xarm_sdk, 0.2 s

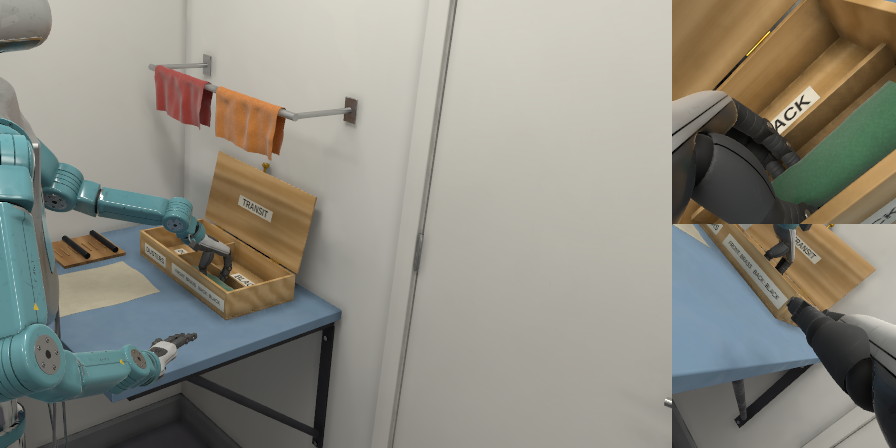R 331 -158 819, 31 28 -91, 67 62 42, 30, tips 56 104 75, 26 143 97, 4 154 102. L 575 218 838, 0 0 -100, -98 -19 0, 33, tips 15 -16 125, 22 -64 126, 4 -65 126. Base. Camera -52 -1382 1675, 49 80 -36, 87 -49 9
right.set_servo_cartesian([330.8, -157.7, 819.2, 155.4, 0.4, 132.6])
right.set_gripper_position(264)
right.move_thumb(55.5, 103.8, 74.7)
right.move_index(26.5, 143.5, 97.1)
right.move_middle(4.3, 153.7, 101.7)
left.set_servo_cartesian([574.5, 217.5, 838.0, -179.9, -0.1, -78.9])
left.set_gripper_position(294)
left.move_thumb(15.2, -16.4, 125.1)
left.move_index(21.8, -64.5, 126.2)
left.move_middle(4.1, -64.8, 126.3)
base.move(0.0, 0.0, 0.0)

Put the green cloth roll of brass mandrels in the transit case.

right.set_servo_cartesian([330.6, -157.5, 819.1, 155.4, 0.4, 132.6])
right.set_gripper_position(263)
right.move_thumb(55.4, 104.0, 74.8)
right.move_index(26.4, 143.4, 97.1)
right.move_middle(4.4, 153.2, 102.6)
left.set_servo_cartesian([574.3, 216.5, 836.0, -179.9, -0.1, -78.9])
left.set_gripper_position(164)
left.move_thumb(16.2, -40.4, 120.1)
left.move_index(20.8, -49.6, 121.3)
left.move_middle(4.4, -55.0, 122.3)
